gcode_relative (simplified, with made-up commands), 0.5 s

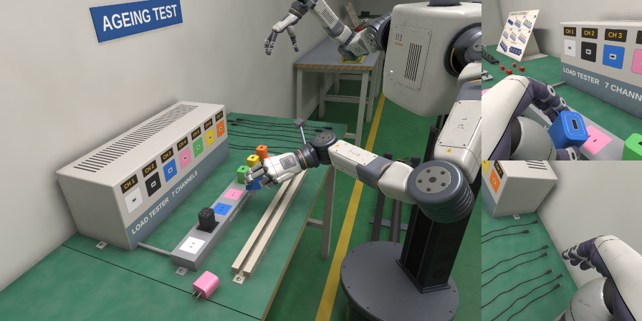R 356 -484 343, 0 0 -100, 100 0 0, 96, tips 15 -12 123, 21 106 124, 4 106 125, -13 107 122, -28 104 102. L 594 67 98, 61 -38 -70, -76 -53 -37, 34, tips 15 -22 124, 23 -71 125, 6 -72 125, -10 -42 56, -22 -42 51. Base. Camera 725 856 608, -10 -87 -49, -99 16 -7

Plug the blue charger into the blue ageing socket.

T2 G91 G1 X53.1 Y20.7 Z6.2 A-16.2 B1.0 C13.2 S19.8
